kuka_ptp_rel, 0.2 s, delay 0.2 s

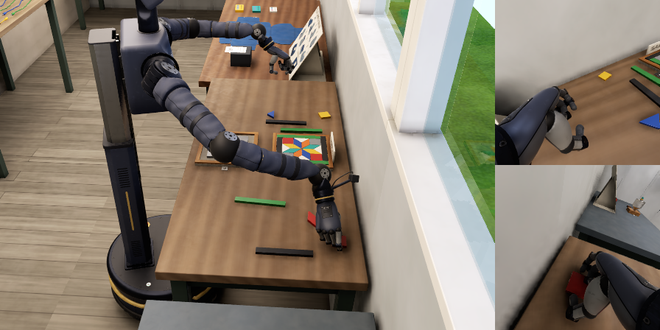R joints 56 59 -75 55 37 -68 128, 556 -673 2, 31 -14 -94, -32 -95 3, 31, tips 16 15 108, 16 79 108, 6 44 74, -10 40 66, -21 39 60. L joints 57 58 -59 83 89 -49 6, 621 301 113, -5 -33 -94, -97 26 -4, 19, tips 17 -23 106, 17 -70 108, 6 -44 74, -10 -40 66, -22 -39 59. Torso joints 733. Base. Camera 44 -1705 1095, 17 80 -58, 98 -20 0

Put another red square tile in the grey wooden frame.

R: GRIP(24.7)
R: SET_thumb({thumb_x 0.5, thumb_y 2.0, thumb_z -0.5})
R: SET_index({index_x 0.7, index_y -2.5, index_z 0.0})
L: GRIP(19.6)
